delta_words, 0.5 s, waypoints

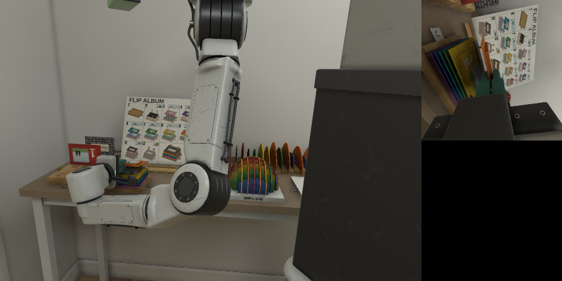R -292 307 824, 6 12 99, 1 -99 12, 7. Base. Camera 372, 1 25 97, 100 -4 0

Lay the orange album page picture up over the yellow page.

R down 14 close 7 B500500500
